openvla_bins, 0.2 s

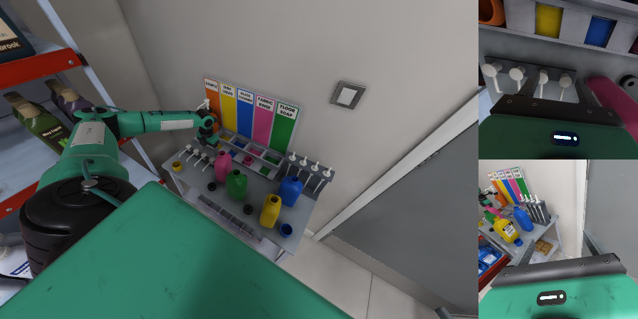R 493 331 355, -2 -53 85, 100 -2 2, 100. L -157 -47 903, 0 65 76, 82 43 -37, 74. Base. Camera 738, 0 -65 -76

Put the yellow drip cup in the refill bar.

128 128 128 128 128 128 232 92 135 125 128 128 128 171 128 128 128
